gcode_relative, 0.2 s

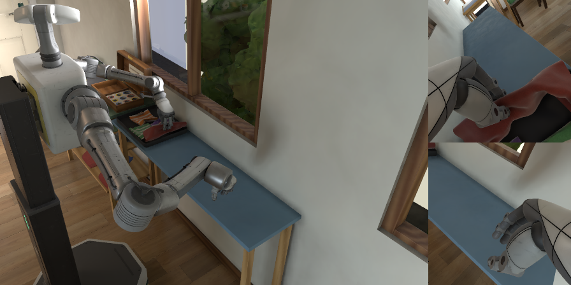R 437 -454 142, -8 25 -97, 95 31 0, 30, tips 15 27 134, 26 74 136, 7 74 135, -11 43 71. L 593 181 72, 0 0 -100, 0 100 0, 1, tips 17 -39 134, 26 -55 136, 6 -56 135, -11 -47 60. Base. Camera -286 -1313 1137, 52 64 -56, 79 -62 3

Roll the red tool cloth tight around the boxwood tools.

T1 G91 G1 X0.0 Y0.0 Z0.0 A0.0 B0.0 C0.0 S30.1
T2 G91 G1 X0.0 Y0.9 Z-1.6 A0.0 B0.0 C0.0 S0.5
